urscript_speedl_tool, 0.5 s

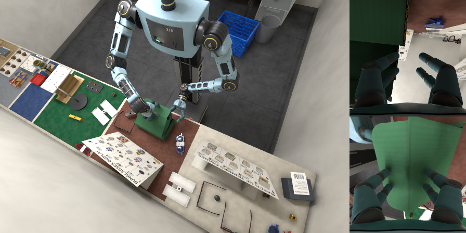R -238 932 386, 12 97 22, -47 25 -85, 70, tips 18 -44 131, 19 43 131, -19 43 131, -19 -43 131. L -113 998 355, -38 17 -91, 92 11 -37, 38, tips 18 30 130, 19 -24 131, -19 -27 131, -19 27 131. Base. Camera 1112, -10 93 35, 99 11 0

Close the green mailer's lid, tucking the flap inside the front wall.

speedl(in_tool([0.001, 0.000, 0.000, 0.00, 0.00, 0.00]), a=5) # right
rq_move(95) # right
set_thumb([0.000, 0.000, 0.000]) # right
set_index([0.000, 0.000, 0.000]) # right
set_middle([0.000, 0.000, 0.000]) # right
set_ring([0.000, 0.000, 0.000]) # right
speedl(in_tool([-0.033, 0.079, 0.033, -0.47, 0.64, -0.60]), a=5) # left
rq_move(152) # left
set_thumb([0.000, -0.002, 0.002]) # left
set_index([0.000, -0.003, 0.001]) # left
set_middle([0.000, -0.003, 0.001]) # left
set_ring([0.000, -0.002, 0.003]) # left
set_base([0.000, 0.000, 0.000])
